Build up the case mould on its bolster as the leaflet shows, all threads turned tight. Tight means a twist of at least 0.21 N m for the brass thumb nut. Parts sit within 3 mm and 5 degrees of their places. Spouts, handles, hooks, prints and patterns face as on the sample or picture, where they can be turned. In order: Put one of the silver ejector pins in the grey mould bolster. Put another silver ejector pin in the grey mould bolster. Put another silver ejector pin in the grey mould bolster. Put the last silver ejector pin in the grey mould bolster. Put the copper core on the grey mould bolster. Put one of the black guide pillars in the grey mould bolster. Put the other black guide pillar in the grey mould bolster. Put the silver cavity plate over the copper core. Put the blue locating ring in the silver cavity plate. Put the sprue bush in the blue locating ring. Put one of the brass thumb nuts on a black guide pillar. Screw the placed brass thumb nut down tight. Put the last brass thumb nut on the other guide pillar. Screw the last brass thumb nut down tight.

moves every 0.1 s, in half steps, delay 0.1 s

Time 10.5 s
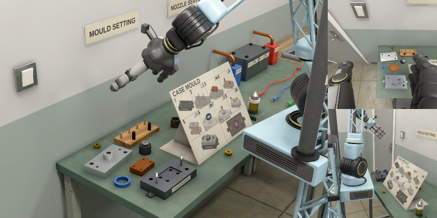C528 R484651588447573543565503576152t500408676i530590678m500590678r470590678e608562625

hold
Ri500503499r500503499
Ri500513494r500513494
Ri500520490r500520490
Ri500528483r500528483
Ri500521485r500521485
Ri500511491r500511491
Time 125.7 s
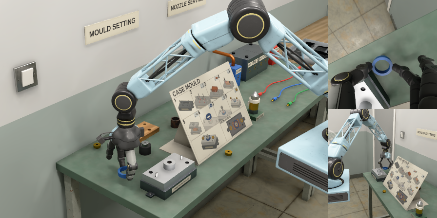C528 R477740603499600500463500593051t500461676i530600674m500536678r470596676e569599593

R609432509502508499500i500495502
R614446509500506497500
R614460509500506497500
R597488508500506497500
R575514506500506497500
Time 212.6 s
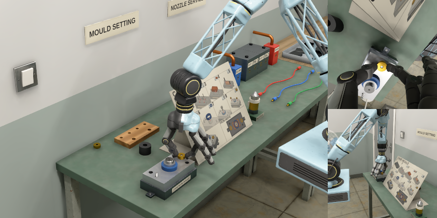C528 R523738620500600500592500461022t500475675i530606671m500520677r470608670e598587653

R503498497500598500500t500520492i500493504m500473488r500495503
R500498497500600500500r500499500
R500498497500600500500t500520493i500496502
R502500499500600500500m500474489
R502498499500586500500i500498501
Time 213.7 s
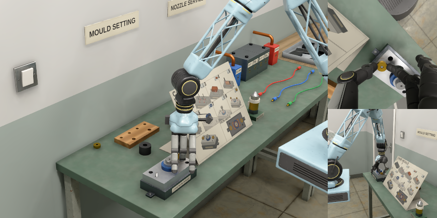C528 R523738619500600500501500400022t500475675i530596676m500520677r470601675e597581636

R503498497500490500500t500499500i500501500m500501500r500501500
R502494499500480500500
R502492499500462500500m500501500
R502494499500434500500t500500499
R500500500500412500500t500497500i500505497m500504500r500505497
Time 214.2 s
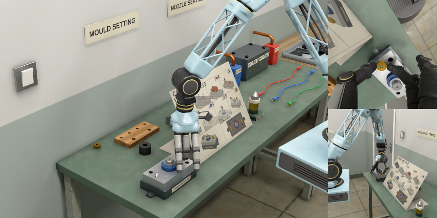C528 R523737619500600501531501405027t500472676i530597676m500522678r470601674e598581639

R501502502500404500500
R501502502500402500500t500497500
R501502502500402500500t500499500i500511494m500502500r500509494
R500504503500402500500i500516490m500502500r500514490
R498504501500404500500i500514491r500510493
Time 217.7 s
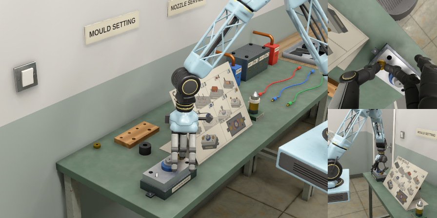C528 R522737619500600501500501400007t500483672i530594677m500513675r470593677e598580635

hold
R500500500500500500500
hold
Ri500501500
hold
R500500500
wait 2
Rr500500499
Rt500507497
R501504502t500504498i500505497m500490495r500505497
R503510503499498498500t500496501i500515491m500501500r500518491
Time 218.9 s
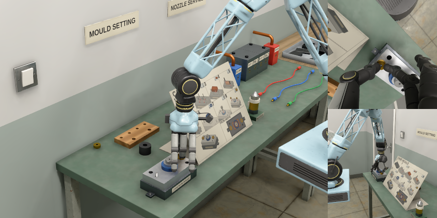C528 R522737619500600501500501400007t500483673i530595676m500513675r470595676e597580635

R503512503t500488503i500523486m500512503r500522488
R503512503499498498500t500486504i500521487m500515504r500521486
Rt500484504i500517488m500517504r500514490
Rt500482505m500508502r500509492
Rt500480505m500502500
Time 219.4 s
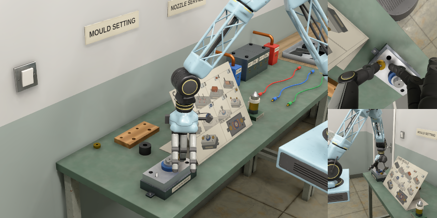C528 R522737618500600501502501400025t500481672i530623658m500529678r470622659e597581635

Rt500479506
R502510506500498500500t500477506i500502498
R501508507498494501500t500477506
R501500502497482500500t500494501
R503494500499470498500t500507499
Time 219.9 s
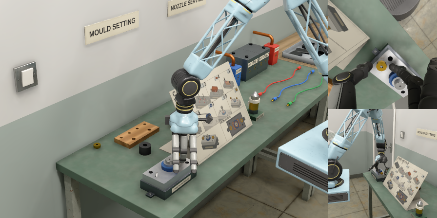C528 R523738619500600501508501400046t500459678i530623659m500529678r470624657e597581637

R500496500500444500500t500510498
R498500501500418500500t500509498
R503500503500404500500t500505499
R501502504500400500500
R500502500500400500500
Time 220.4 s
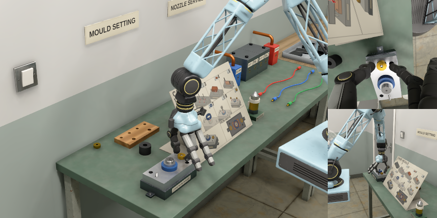C528 R523737619499600500574501432036t500469676i530623659m500529678r470624657e599584648

R498504501500402500500
R500504503500404500500
R500502503500404500500
R500502503500414500500
R500502500500450500500
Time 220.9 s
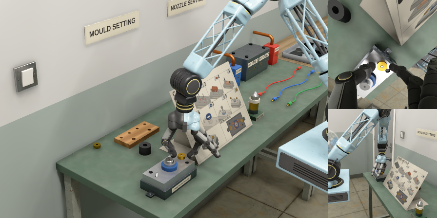C528 R523738620499600500599501515036t500470676i530623659m500529678r470624657e599592662

R500500500500484500500
R502500499
hold
hold
Ri500502498
R500500500t500504500m500496500
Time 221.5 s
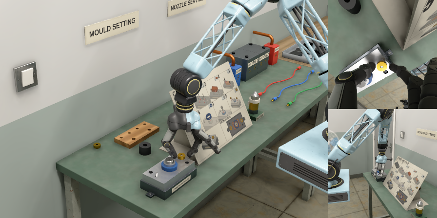C528 R523738620499600500597501522036t500470676i530623659m500529678r470624657e599593663

Rt500505500m500495500
R500500500500502500500t500505500m500495500
Rt500505499m500493498r500500501
R502500499500506500500t500515494i500499500m500477491r500496503
R502500499500512500500t500517493i500495504m500475489r500493506
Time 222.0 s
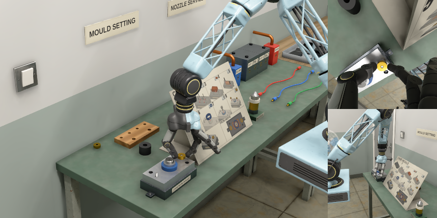C528 R523738620499600500598501520024t500474676i530621660m500521677r470624658e599592663

R502500499500528500500t500513495i500492506m500482493r500493506
R502500499500548500500t500514495i500493505m500480492r500492506
R502498499500570500500t500517494i500496503m500476490r500492506
R502498499500586500500t500521491m500470486r500492505
R502500496500594500500t500522491i500501499m500469485r500492505
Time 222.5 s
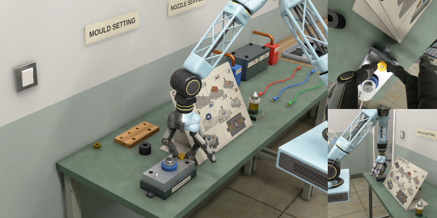C528 R523738620499600500595501469022t500475675i530608670m500520677r470612667e598588655

R502498496500596500500m500470486r500492505
R502498496500598500500t500521492m500472487r500492505
R502500496500600500500r500492505
R502498496500600500500t500520492m500473487r500491504
R502498496500598500500
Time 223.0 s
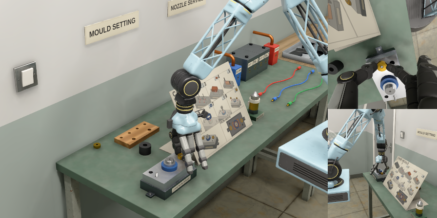C528 R523738619500600501531501405021t500475675i530603673m500520677r470599674e597583641

R502498496500566500500
R502498496500526500500m500474488r500498501
hold
hold
R500500500500500500500
hold
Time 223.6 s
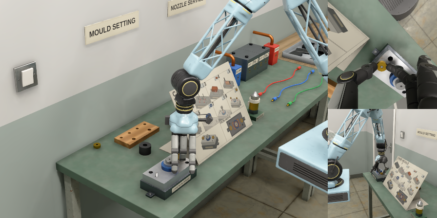C528 R523738619500600501501501400021t500475675i530603673m500520677r470594676e596581636

hold
hold
R500500500500500500500
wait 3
R502498499500496500500t500516494i500504497m500478491
R503498497497490500500t500506498i500502499m500491497
R502494499497482500500t500499500i500501500m500500501
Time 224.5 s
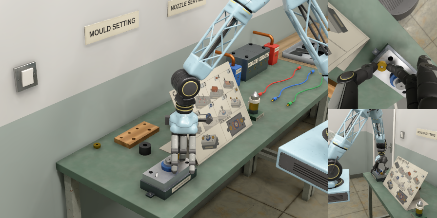C528 R523738619500600501503501400022t500475675i530603674m500520677r470594676e597581637

R502492499500468500500m500501500
R502494499500442500500
R503498500500416500500t500499500i500499500m500501499
R501502502500404500500t500498500i500502499m500504500r500504498
R500502500500402500500t500497500i500503498
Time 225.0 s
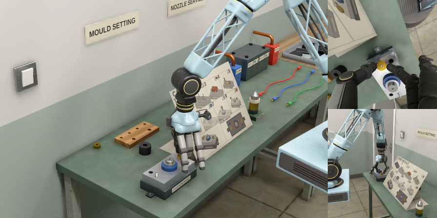C528 R523737619499600501552501415026t500473675i530603673m500522677r470594676e598583645

R498502501500404500500
R500502503500404500500t500499500
R501502502499404498500i500508495m500502500r500511494
R500502503500404500500i500515489r500515491
R500504503500416500500i500513491m500502500r500516490
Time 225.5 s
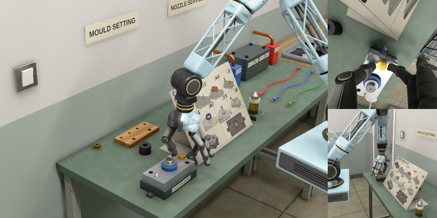C528 R523738619500600500599500490032t500470675i530605672m500526677r470603672e599591660

R500502500500452500500i500515489m500502501r500513491
R500500500500484500500i500513490r500510493
Rr500507495
Rt500499500r500506495
R500500500500502500500t500502500i500504497m500498500
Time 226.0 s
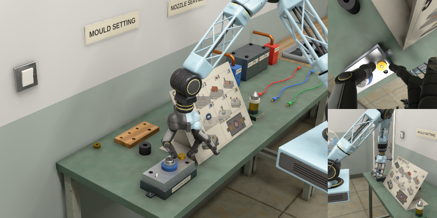C528 R523738620499600500598501521035t500470675i530622660m500528678r470621660e599593664

Rt500504500m500495500r500503498
R500500500500502500500m500495500
Rt500504500m500496500
R500500500500504500500t500505498i500499500m500491497r500498502
R502500499500506500500t500516494i500497503m500475489r500495504
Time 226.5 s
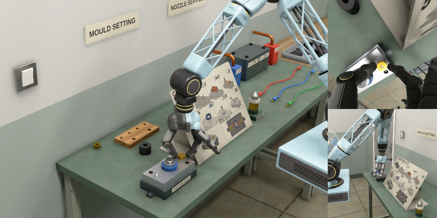C528 R523738620499600500598501520027t500473676i530624658m500523678r470625657e599593663

R502500499500514500500t500526489i500494505m500462480r500492507
R502500499500532500500t500526489i500493506m500462480r500493506
R502500499500552500500t500528488i500492506m500460478r500492506
R502500499500574500500t500527488i500492506m500462479r500492506
R502500499500588500500t500525489i500493505m500464481r500493505
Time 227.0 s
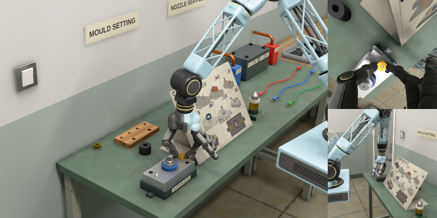C528 R523738619499600500599501489021t500475675i530613666m500520676r470614666e599589657

R502500499500594500500t500524489i500494504m500466482r500492505
R502500499500596500500t500523490i500497502m500467483
R502500499500598500500i500498501m500468484r500495503
R502500499499598498500i500498501m500467483r500494503
R502500499499600498500
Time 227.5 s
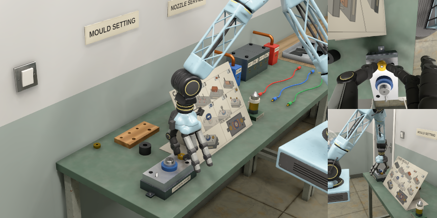C528 R523738619499600501552501415021t500476674i530606671m500520676r470605672e598583643

R502500499499594498500i500497502r500495502
R503500497500558500500i500497502m500466483r500495502
R503502497500520500500
Rt500513495i500500499m500475487r500496502
R503510503t500510496i500501499m500479490
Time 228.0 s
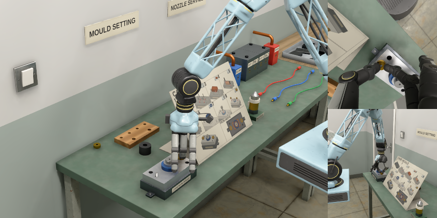C528 R523737619499600501500501400007t500483671i530603673m500513674r470597675e597581636

R500500500500500500500t500506498i500499500m500485493
Ri500496502
Rt500507498m500485493
Ri500496502
R500500500500500500500i500496501
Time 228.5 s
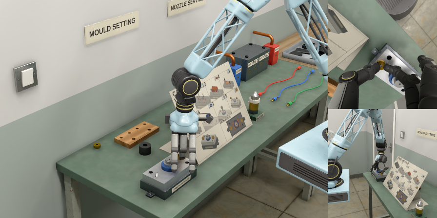C528 R522737619499600501500501400007t500483672i530599675m500513674r470595676e598581636

Ri500497501
Ri500497501
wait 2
R501504502t500505498i500503499m500488494r500504498
R501508502499498498500t500497501i500514492m500500499r500516491
R503510503t500489503i500523486m500511503r500522487
Rt500487504i500521486m500515504r500521486
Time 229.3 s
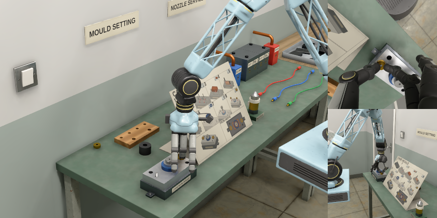C528 R522737619500600501500501400007t500483672i530603672m500513674r470604672e597581636

R501510502t500484505i500514490m500517505r500515489
Rt500482505i500509493m500509502r500510492
Rt500481505m500502500
Rt500479506r500502498
R502510506497498500500t500478506
